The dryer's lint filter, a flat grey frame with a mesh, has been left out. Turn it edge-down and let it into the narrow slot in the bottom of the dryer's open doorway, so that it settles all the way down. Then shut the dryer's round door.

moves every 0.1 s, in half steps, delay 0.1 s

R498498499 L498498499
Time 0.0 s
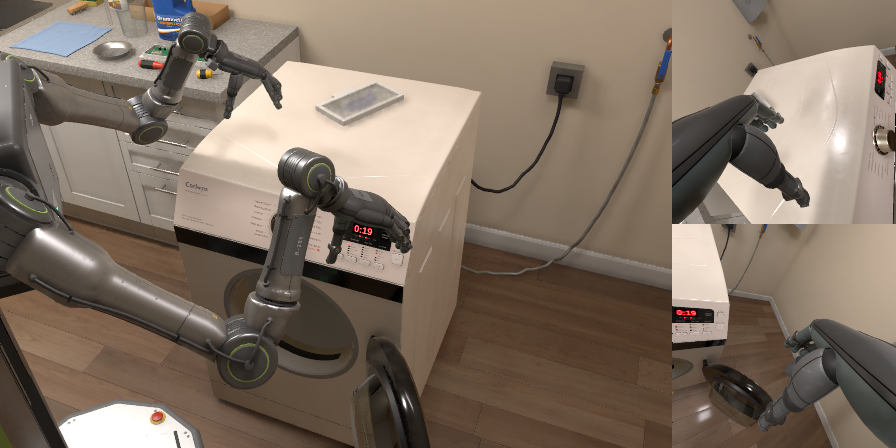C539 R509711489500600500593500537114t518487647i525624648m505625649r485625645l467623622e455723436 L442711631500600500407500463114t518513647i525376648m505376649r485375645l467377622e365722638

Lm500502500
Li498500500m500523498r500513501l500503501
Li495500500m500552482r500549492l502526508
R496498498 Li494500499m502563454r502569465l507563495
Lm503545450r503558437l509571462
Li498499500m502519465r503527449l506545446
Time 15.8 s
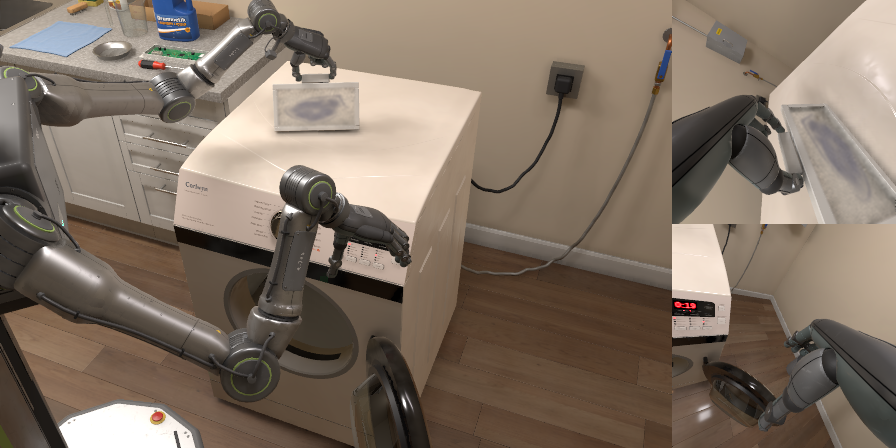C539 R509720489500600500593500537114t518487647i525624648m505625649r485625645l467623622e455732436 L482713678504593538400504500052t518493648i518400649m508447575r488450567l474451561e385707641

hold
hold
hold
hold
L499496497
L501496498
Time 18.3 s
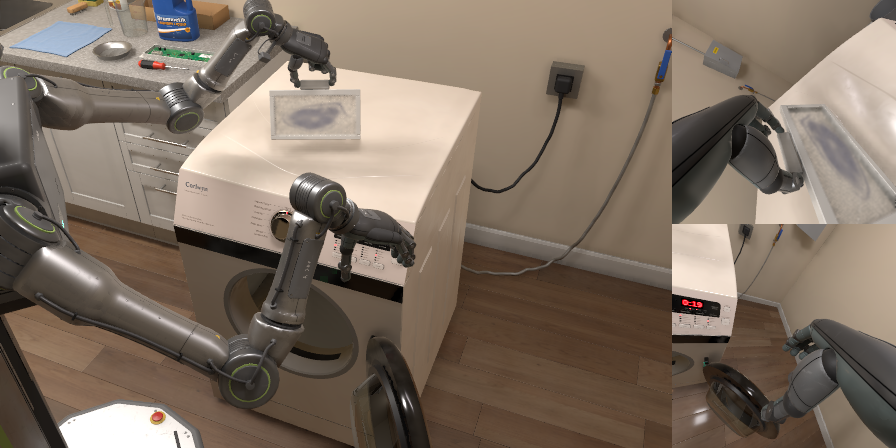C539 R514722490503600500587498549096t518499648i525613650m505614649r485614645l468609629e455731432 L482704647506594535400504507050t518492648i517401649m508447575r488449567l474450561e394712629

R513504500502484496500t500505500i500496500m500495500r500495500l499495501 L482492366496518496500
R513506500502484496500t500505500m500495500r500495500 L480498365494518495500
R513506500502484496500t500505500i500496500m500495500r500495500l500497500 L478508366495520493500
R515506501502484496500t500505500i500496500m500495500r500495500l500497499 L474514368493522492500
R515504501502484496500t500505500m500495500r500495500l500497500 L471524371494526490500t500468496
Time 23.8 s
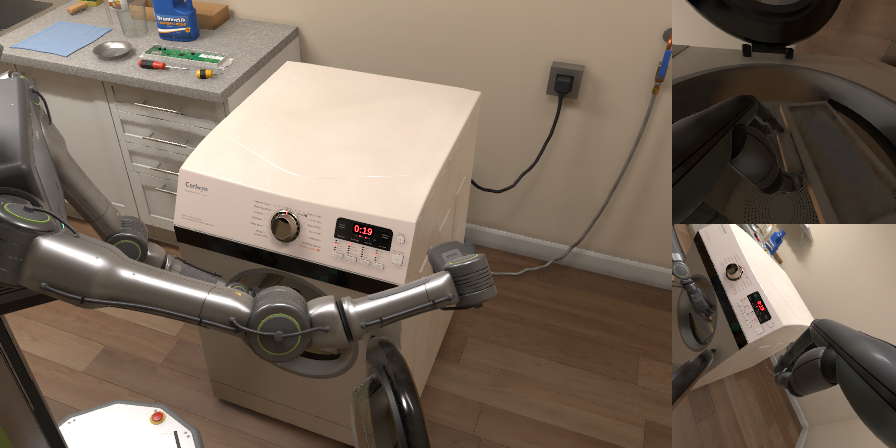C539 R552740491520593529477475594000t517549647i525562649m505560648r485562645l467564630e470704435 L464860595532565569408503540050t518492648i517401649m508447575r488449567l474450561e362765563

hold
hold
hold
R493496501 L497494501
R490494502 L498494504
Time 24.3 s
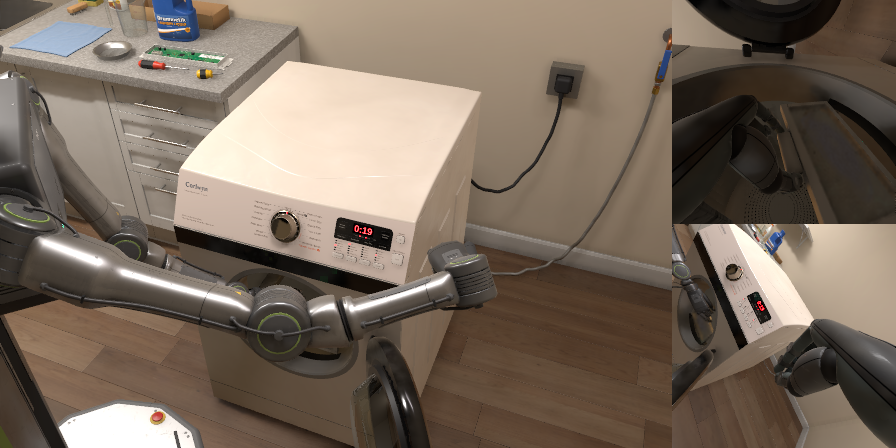C539 R552740491519594530477475594000t517549647i525562649m505560648r485562645l467564630e471703435 L464860595532565569408503540050t517492648i517401649m508447575r488449567l474450561e362765564

R490494502
L496494503
hold
hold
L497496501
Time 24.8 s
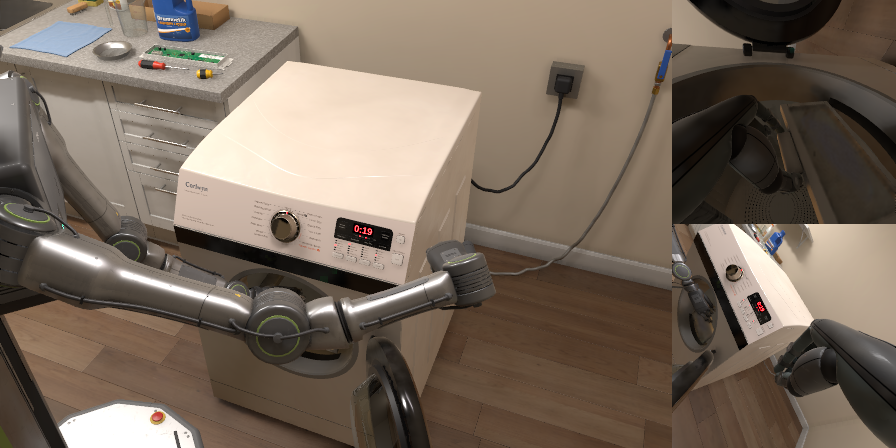C539 R551740491519594530477475594000t517549647i525562649m505560648r485562645l467564630e470704434 L464860595532565569408503540050t517492648i517401649m508447575r488449567l474450561e361766564

L497498501
L496502496503498499500
L495508488505498498500
Rt501503499i500497499 L496506487
L497502492
hold
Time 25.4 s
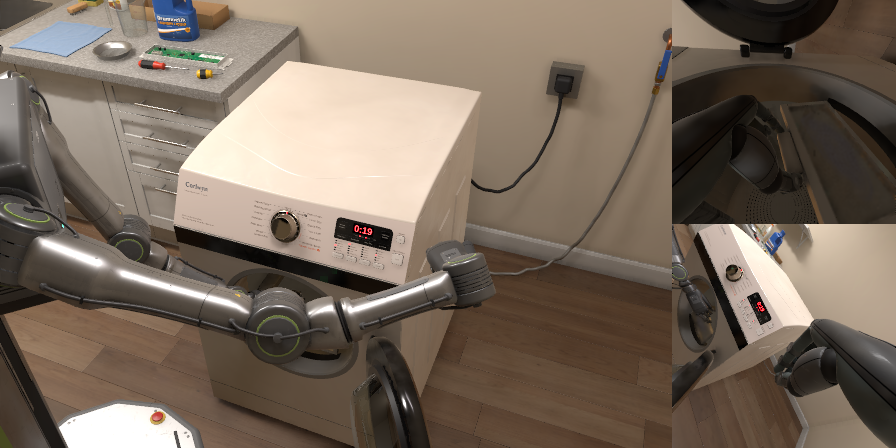C539 R551740491519594530477475594000t518549647i525562649m505560648r485562645l467564630e470704434 L464861594532563571408503539050t517492648i517401649m508447575r488449567l474450561e365764563

L498496499
hold
hold
R496504500e504496509 L497502501e509502504
R496516500e504510509 L497516501e509516504
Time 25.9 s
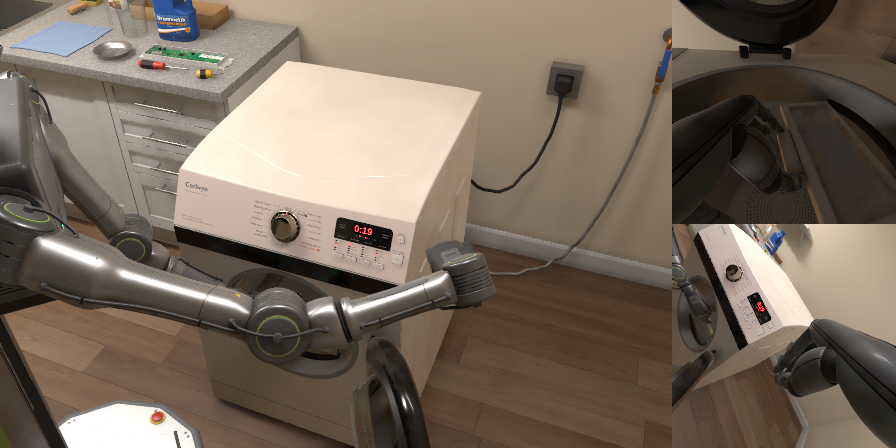C539 R551740491519594530477475594000t518549647i525562649m505560648r485562645l467564630e470704434 L464862593532563571408503539050t517492648i517401649m508447575r488449567l474450561e365764563

R495528502e504522509 L497528501e509528504
R496530503e504526509 L497530501e507532504
R496518503 L498518499e507520504
hold
hold
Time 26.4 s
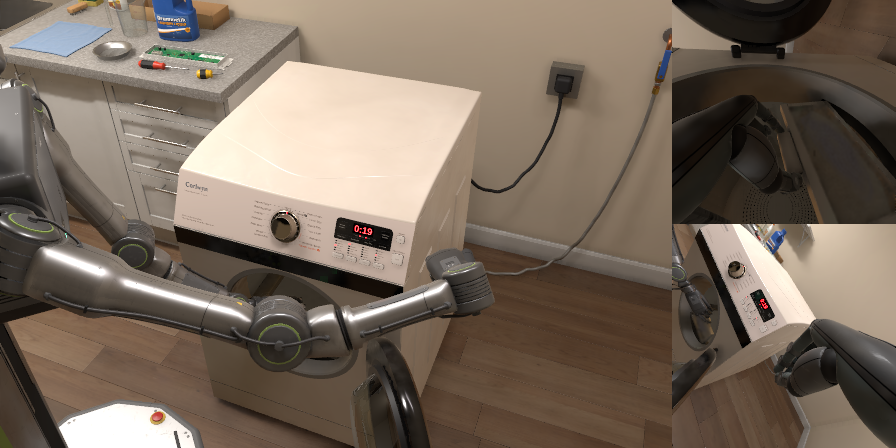C539 R552746491519594530477475594000t518549647i525562649m505560648r485562645l467564630e470710435 L464867593532563571408503539050t517492648i517401649m508447575r488449567l474450561e366769564

hold
hold
L497496501
hold
R496502500e504496509 L497502501e507504504
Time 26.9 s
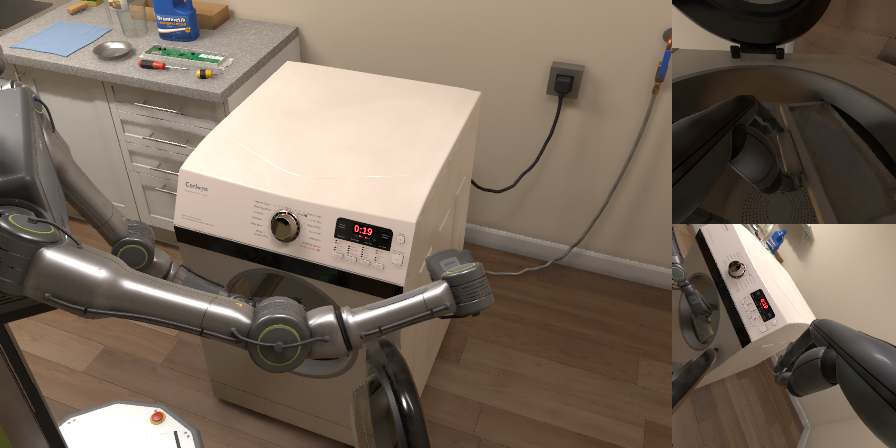C539 R551745491519594530477475594000t518549647i525562649m505560648r485562645l467564630e470710435 L464867593532563571408503539050t517492648i517401649m508447575r488449567l474450561e366769564

R496514500e504508509 L497512501e507514504
R496528500e504524509 L497528501e507530504
R496544500e503536508 L497542501e513538506
R495556502e503544508 L497556501e536532513
R495558502e502546510 L497558501e539530515
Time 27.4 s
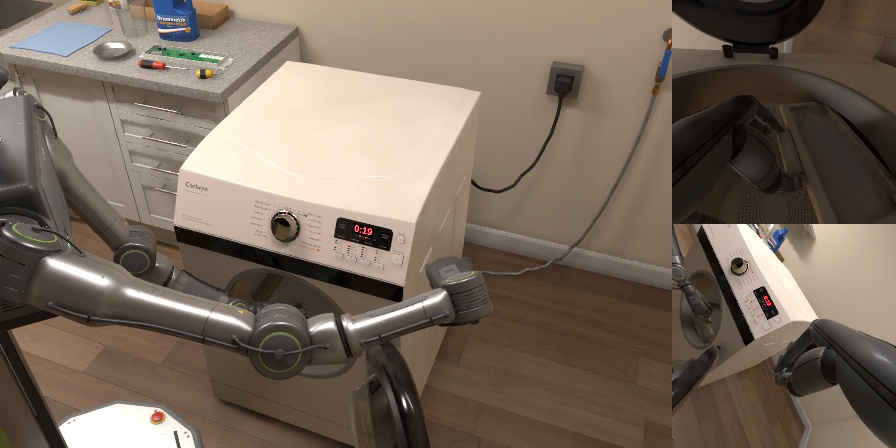C539 R551754491519594530477475594000t518549647i525562649m505560648r485562645l467564630e470717435 L464876593532563571408503539050t517492648i517401649m508447575r488449567l474450561e367775564

R496556503e504546511 L497556501e542530514
R496552500e504544509 L498550499e527538509
R496546500e505542507 L498546499e505548503
R496548500e503544508 L497546501e512546504
R496546500e504542509 L496546500e499552502
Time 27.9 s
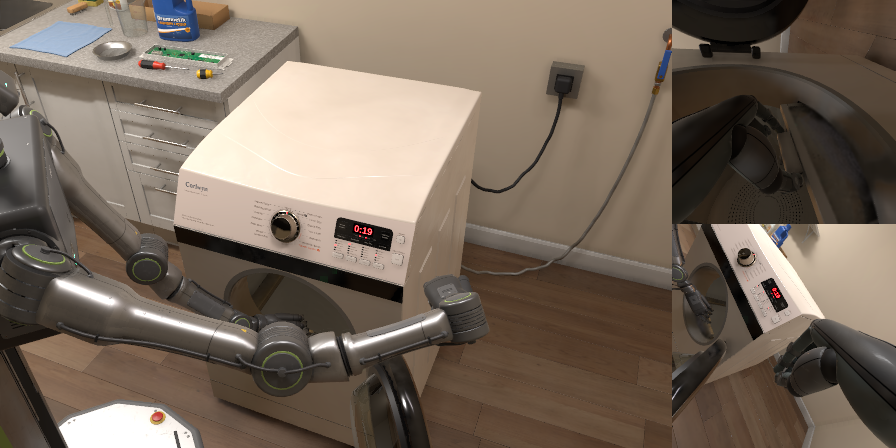C539 R551766491519594530477475594000t518549647i525562649m505560648r485562645l467564630e470728435 L463888593532563571408503539050t517492648i517401649m508447575r488449567l474450561e371784565

R496546500e504542509 L497544501e499552502
R496548500e504544509 L497548501e507548504
R496550500e503544508 L498548499e510548503
R495548502e503546508 L498546499e502552501
R496550503e503544508 L497546501e502550501
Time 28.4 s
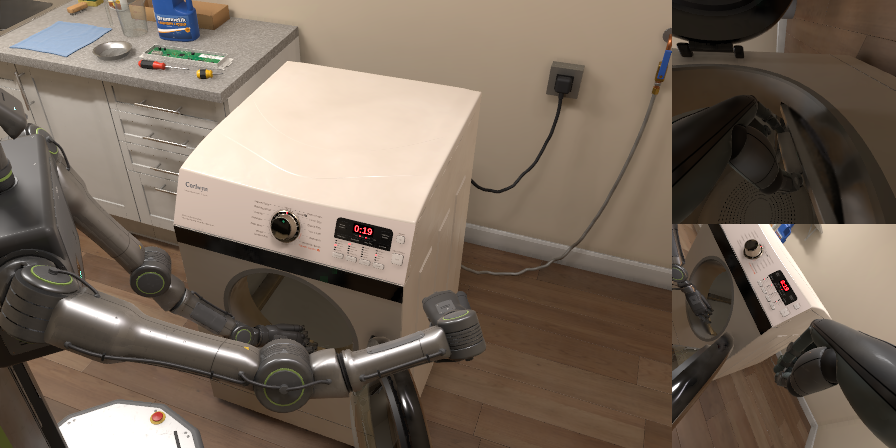C539 R551776491519594530477475594000t518549647i525562649m505560648r485562645l467564630e470739435 L464898593532563571408503539050t517492648i517401649m508447575r488449567l474450561e371796565

R495546502e504544509 L496546500e497552501
R496540500e505542507 L497538501e479564494
R496528500e506532505 L497526501e465562489
Le475540492
hold
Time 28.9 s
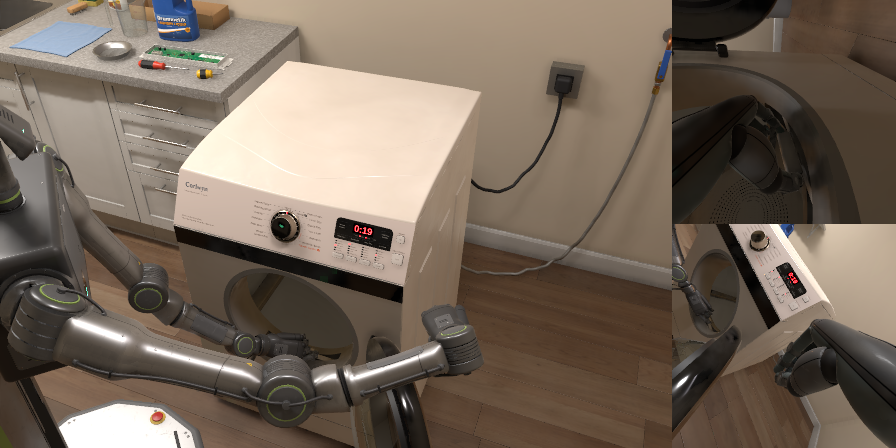C539 R551785491519594530477475594000t518549647i525562649m505560648r485562645l467564630e470749435 L464907594532563571408503539050t517492648i517401649m508447575r488449567l474450561e366808564

L496496498
hold
hold
hold
L497498501t500477498i502523497
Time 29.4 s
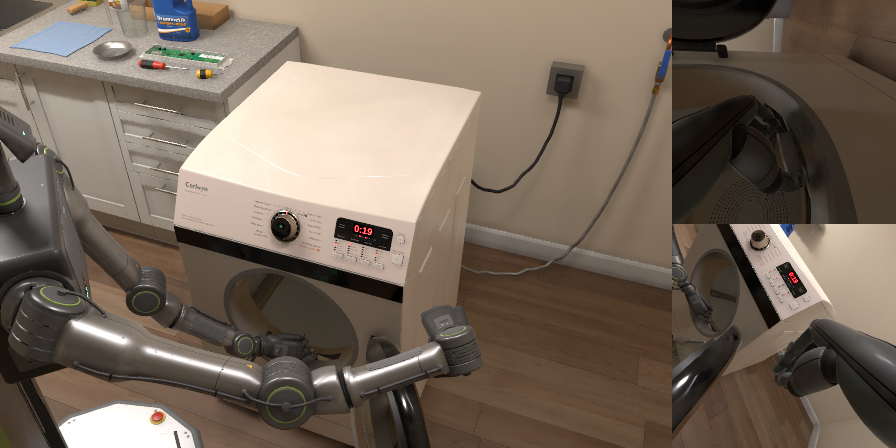C539 R551785491519594530477475594000t518549647i525562649m505560648r485562645l467564630e470749435 L464907593532563571408503539050t517492648i517401649m508447575r488449567l474450561e366808564

Lt500493500i501507500
L497496501t500501500i500499500
L498494499
L498490499i500499500
L498488499t499500500
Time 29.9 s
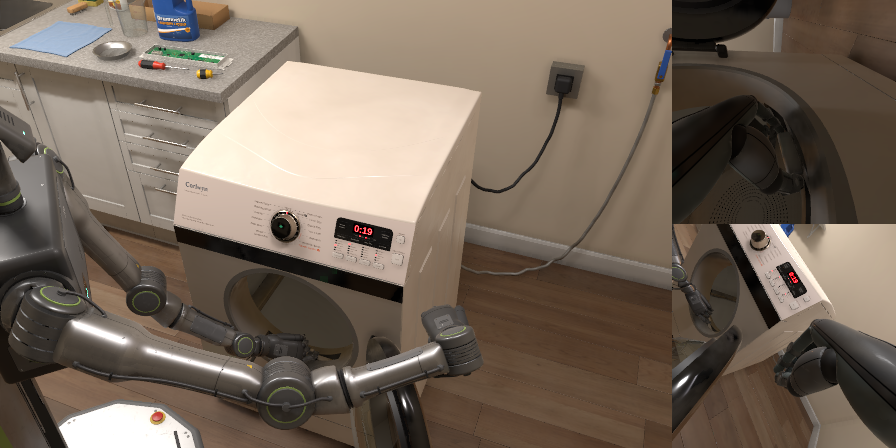C539 R551785491519594530477475594000t518549647i525562649m505560648r485562645l467564630e470749435 L464906593532563571408503539054t517494648i517398649m508447575r488449567l474450561e365809563

Lt500503500i500497500
Lt500506500i500492500m500501504r500502503l500501502
Lt500509500i500490500m500501507r500501505l500501504
Lt500507500i500492500m499500508r500501504l500501503
Lt501503500m499500507r500501507l501502506
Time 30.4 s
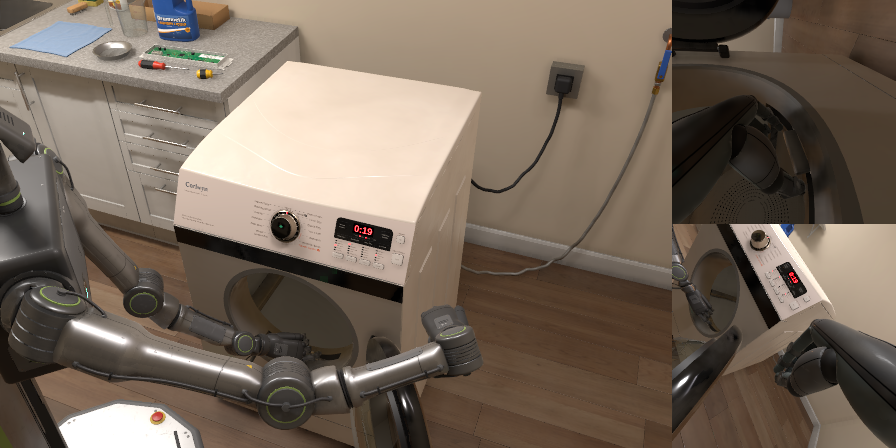C539 R551785491519594530477475594000t518549647i525562649m505560648r485562645l467564630e470749435 L464906593532563571408503539067t517503648i517388649m508448581r488450571l474452564e364809563

Lm500500506
Lr500501506l500500503
R497514501 L494490508503502495500t500499500m500500503l500500502
R498544499 L490478520509504487500l500500502
R498570499498502499500 L484468523513508478500
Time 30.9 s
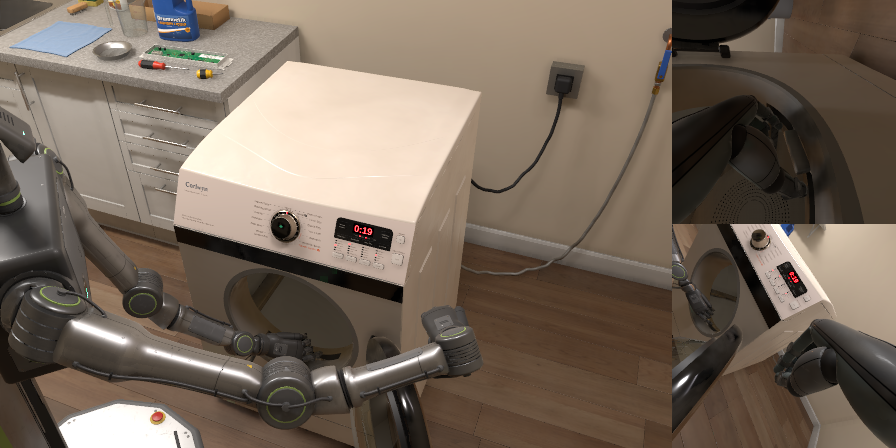C539 R551788491519593530477475594000t518549647i525562649m505560648r485562645l467564630e470749435 L463904595534561571408505540068t518503648i517386649m507448588r488452578l474453570e362810563

R499578497 L482462513516512472500
R497576496 L478464500518516469500l501500501
R487572491502498501500 L477462493520518465500
R471568486505496503500 L474462485521520463500
R449548472510490507500 L469464464515526465500
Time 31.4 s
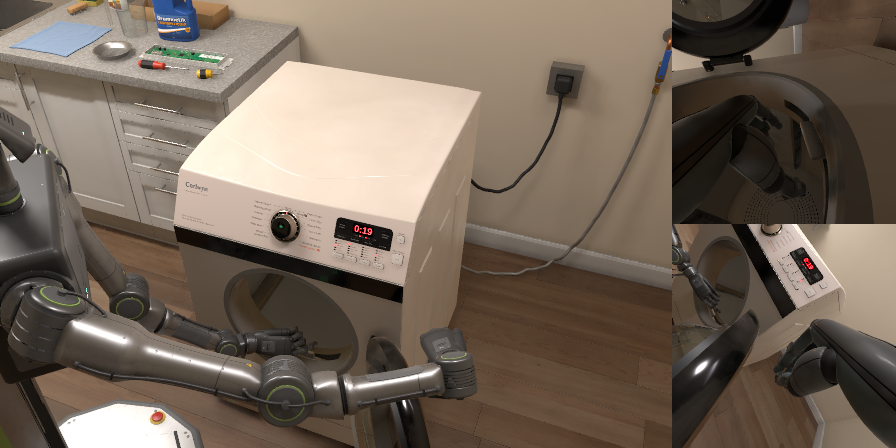C539 R550805489519593530477474594000t518549647i525562649m505560648r485562645l467564630e469753437 L460896595554541574416519551067t518502648i517386649m507448588r488452579l475453571e352814563

R430526461514486512500 L464470442507534468500
R415510455519482512500 L451478424498540472500
R403504456522480509500 L441484417495542475500
R393504460525478508500 L428492417492538480500
R387502461527478504500 L419498426489534486500
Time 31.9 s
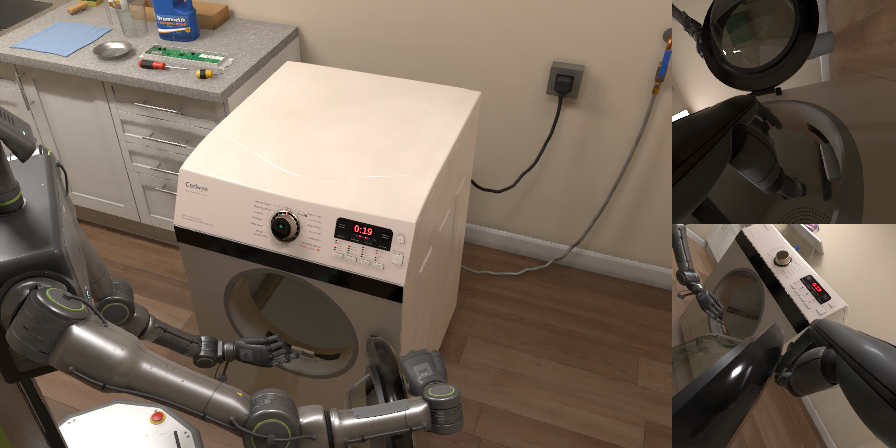C539 R530809480507588546467459585000t518549647i525562649m505560648r485562645l467564630e459767423 L449891578579527554439534572067t518502648i517386649m507448588r488452579l475453571e340817560

R387500475526478502500 L406506442487526491500
R389502485526478502500 L398512462486520497500
R388502495524478501500 L394520485486512502500
R387502502525480499500 L394528505489506508500
R387500511523482498500 L399534523491502513500
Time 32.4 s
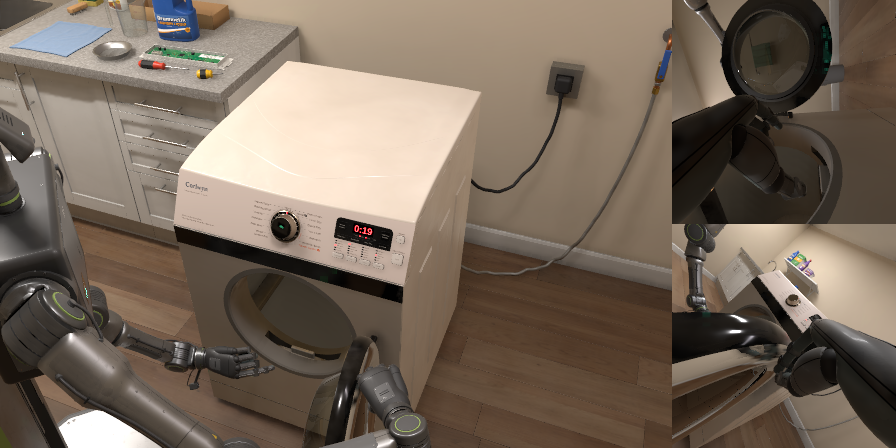C539 R509809478500580560456446572000t518549647i525561649m505560648r485562645l467564630e444781410 L430895571585532543447541574067t518502648i517386649m507448588r488452579l475453571e322819557

R388500518523482498500 L402540536494498517500
R391500526522482500500 L406542545496494521500
R393502531522482500500 L409542548498492521500
R394502537522484500500 L409540548498488521500
R396502542522484500500t500503499 L408538546499486520500
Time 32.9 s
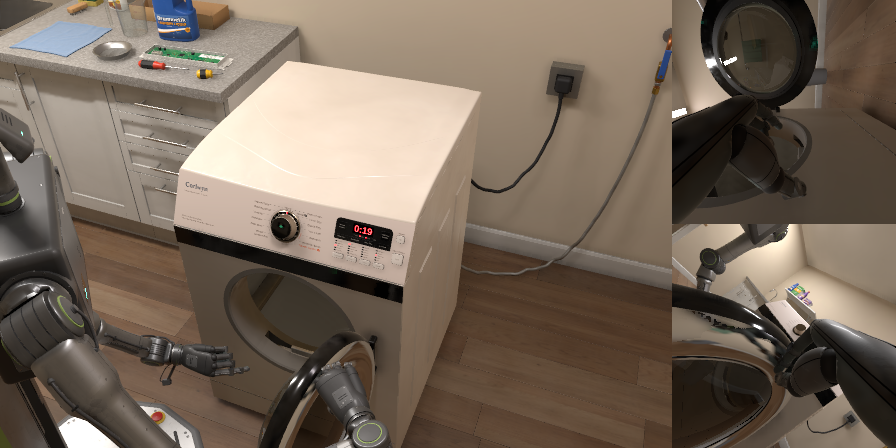C539 R483809485493568573446436554000t518549647i525561649m505560648r485562645l467564630e429793406 L407905581576546545437534570067t518502648i517386649m507448588r488452579l475453571e307819559

R399500546522484500500 L406534545501482521500
R402500552522484500500 L403532541501480521500
R405502555524484501500 L401530537501478521500
R409504562524484501500 L400526535502478519500
R413504566524484501500 L399524532502478519500
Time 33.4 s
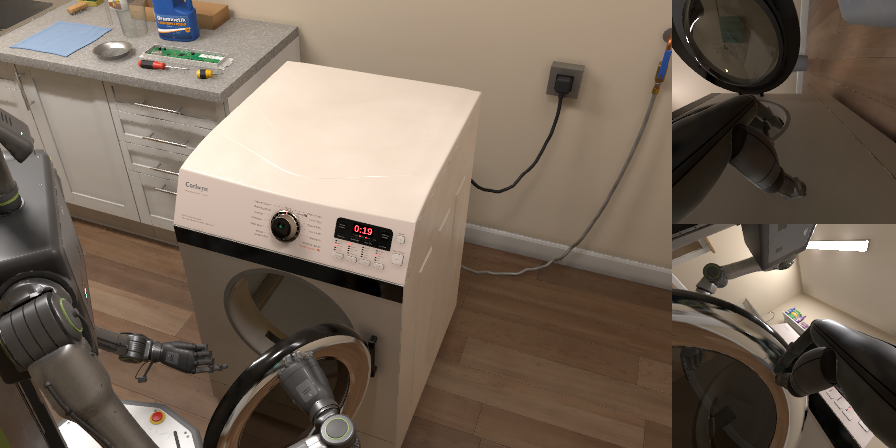C539 R462809497484555582441428536000t517549647i525561649m505560648r485562645l467564630e416804413 L385912590561556556424523560067t518502648i517386649m507448588r488452579l475453571e294817557

R417504572523484498500 L399526532501478521500
R423504578523484498500 L400526535500478522500
R427506582523484498500i500499499 L408526537498482521500
R434506588523486498500 L435518528499488515500
R439506590521486497500
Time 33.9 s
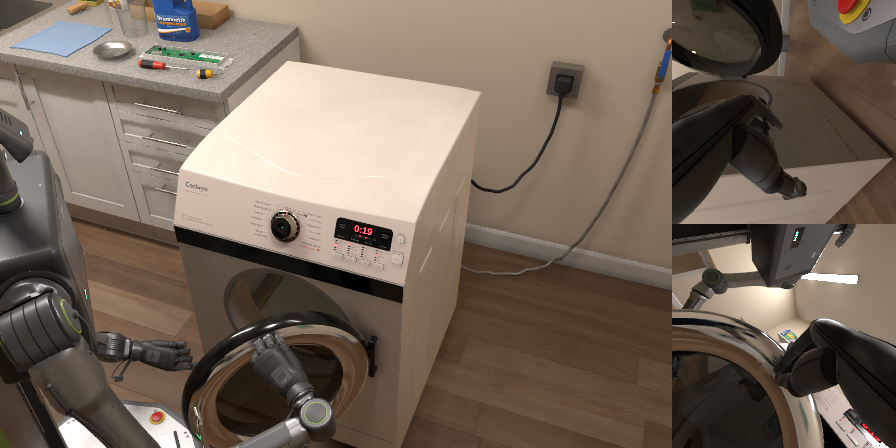C539 R446810515475540588437424516000t517549647i526562649m505560648r486561644l467564630e406812430 L366918598545564562414512550067t518502648i517387649m507448588r488452579l475453571e283814556

R444506595519486498500i500498500
R447508597517486497500 L498500499500498500500
R454508600517488497500
R462506602517490497500i499497499
R471506602515490496500 L500498500
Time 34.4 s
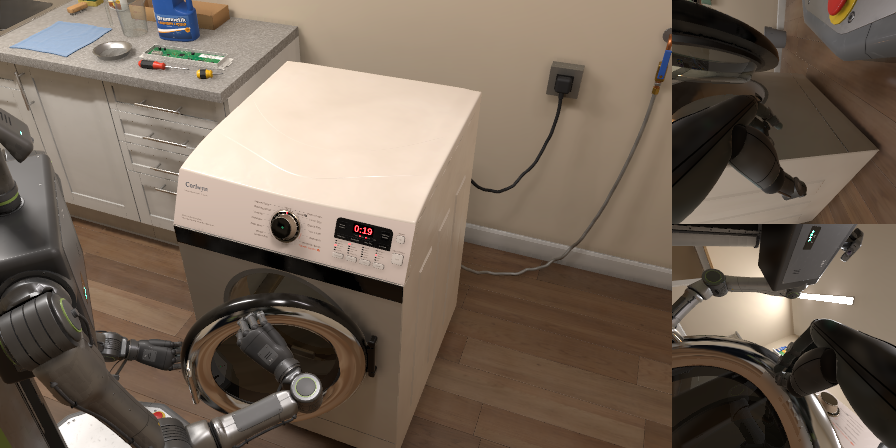C539 R436811534468529590435424501000t517549647i526562649m505560648r485561645l467564630e401813451 L365918598544565562413512549067t518502648i517386649m507448588r488452579l475453571e282813556

R479508599515490496500
R487508589513492496500
R493508577511494496500
R496506565508494497500
R500504558506496496500
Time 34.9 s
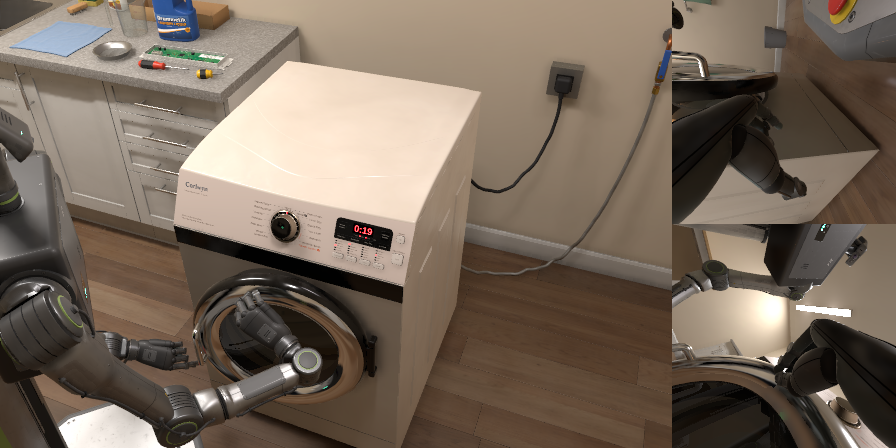C539 R433813555463520591434426489000t517549647i525562649m505560648r485561645l467564630e404809468 L365918598544565562413512549067t518502648i517386649m507448588r488452579l475453571e282813556

R502504555506496496500
R504504554506498496500
R507504553506498496500
R507504548506498496500
R504502536
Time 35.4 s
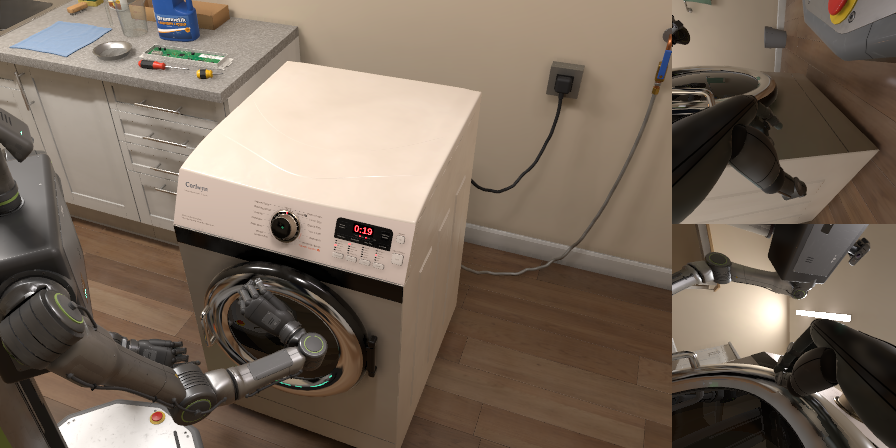C539 R434814566461516591433428484000t517549647i525562649m505560648r485562645l467564630e411803478 L365918598544565562413512549067t518502648i517386649m507448588r488452579l475453571e282813556

hold
hold
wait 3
L501500498
L501502498
hold
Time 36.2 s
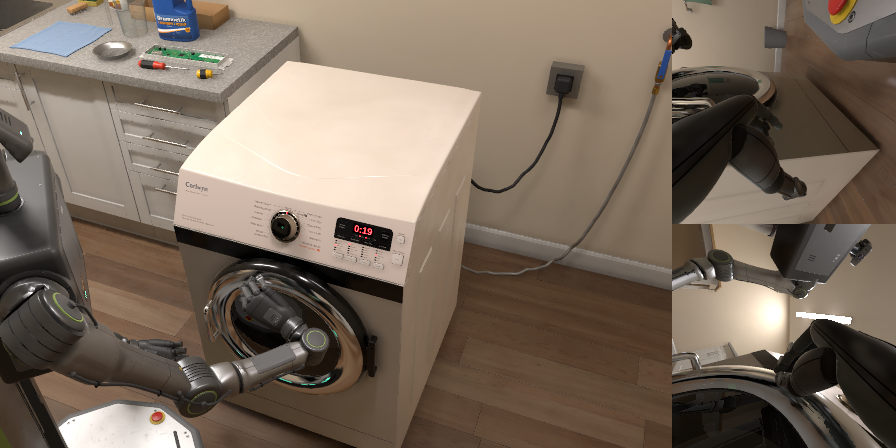C539 R434815567461515591432429483000t517549647i525562649m505560648r486562645l467564630e413802479 L365918598544565562413512549067t518502648i517386649m507448588r488452579l475453571e283813556

hold
hold
R506498470
R513498435
R517500403 L500498500
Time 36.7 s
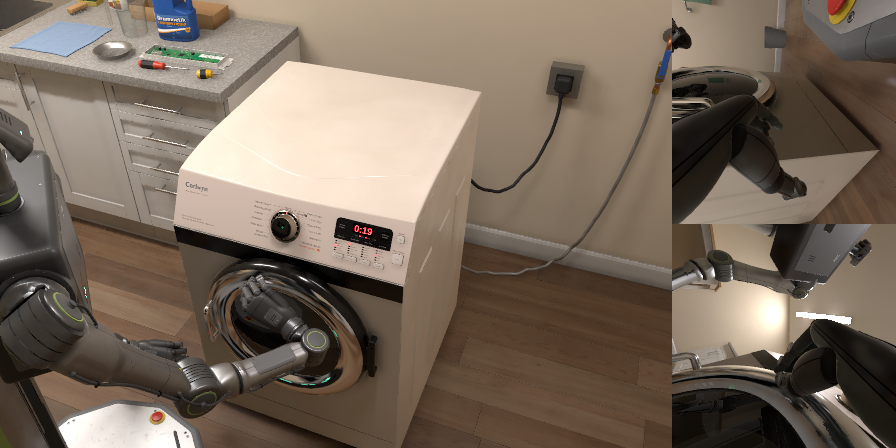C539 R435815564461516591432429483000t517549647i525562649m505560648r485562645l467564630e412803476 L365919598544565562413512549067t518502648i517386649m507448588r488452579l475453571e283814556

R517498394
R517498394
R515498403
R512500432
R505500464
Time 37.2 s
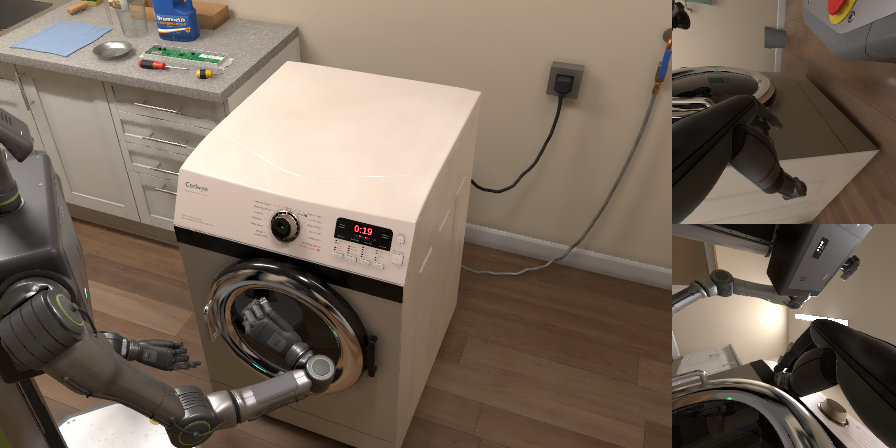C539 R439815543461516591432429484000t517549647i525562649m505560648r485562645l467564630e411808461 L365919598544565562413512549067t518502648i517386649m507448588r488452579l475453571e283814556

hold
hold
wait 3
R503500499
hold
hold
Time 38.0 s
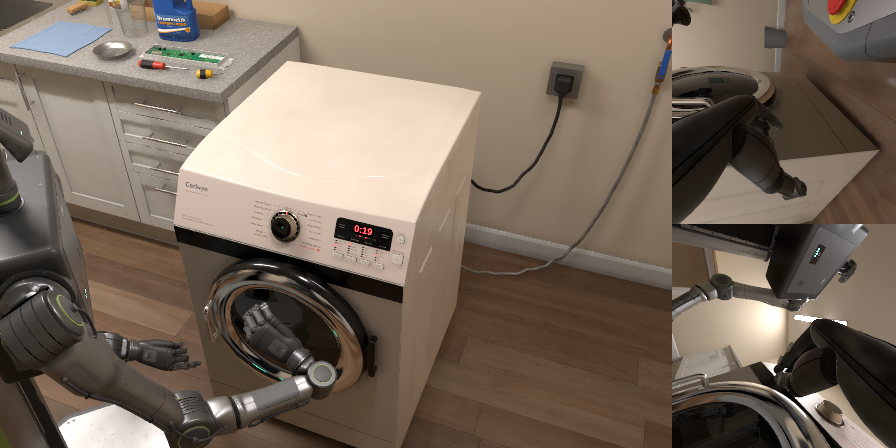C539 R440815541461516591432428483000t517549647i525562649m505560648r485562645l467564630e412808461 L365919598544565562413512549067t518502648i517386649m507448588r488452579l475453571e283814556

hold
R499498497
hold
hold
hold
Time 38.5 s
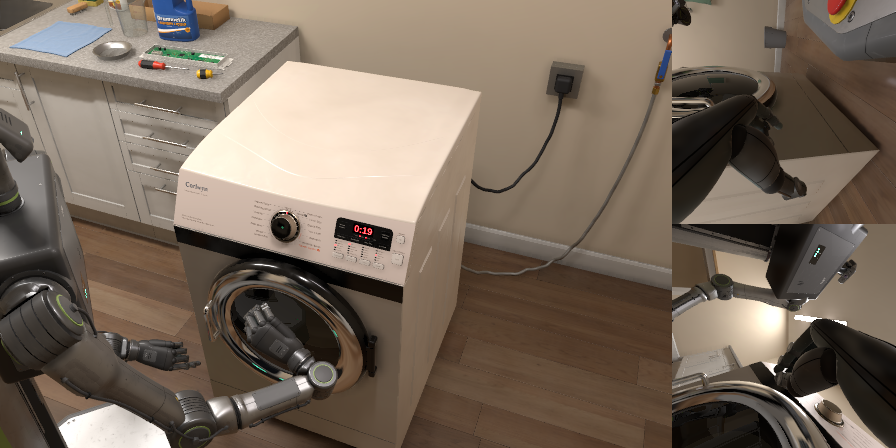C539 R440815541461516591432429483000t517549647i525562649m505560648r485562645l467564630e412808461 L365919598544565562413512549067t518502648i517386649m507448588r488452579l475453571e283814556

hold
hold
hold
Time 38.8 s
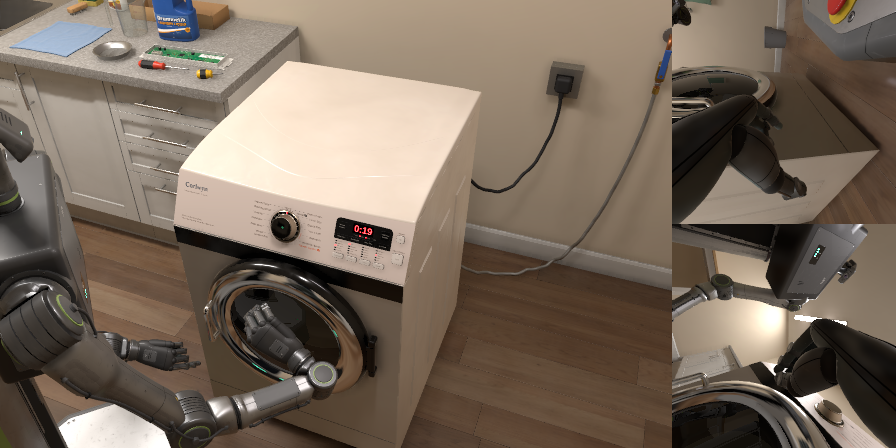C539 R440815541461516591432429483000t517549647i525562649m505560648r485562645l467564630e412808461 L365919598544565562413512549067t518502648i517386649m507448588r488452579l475453571e283814556

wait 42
Rt501503500
hold
hold
hold
Rt501503499
hold
hold
hold
hold
hold
hold
hold
Rt501502499
hold
hold
hold
hold
hold
hold
hold
hold
hold
hold
hold
hold
hold
hold
hold
hold
hold
hold
hold
hold
hold
hold
hold
hold
hold
hold
hold
hold
hold
hold
hold
hold
Rt501503499
hold
hold
hold
hold
hold
hold
hold
hold
hold
hold
hold
hold
hold
hold
hold
hold
hold
hold
hold
hold
hold
hold
hold
hold
hold
hold
hold
hold
hold
Ri500498499
hold
hold
hold
hold
hold
hold
hold
hold
hold
hold
hold
hold
hold
hold
hold
hold
hold
hold
hold
hold
hold
hold
Ri499497499
hold
hold
Ri500497499
done
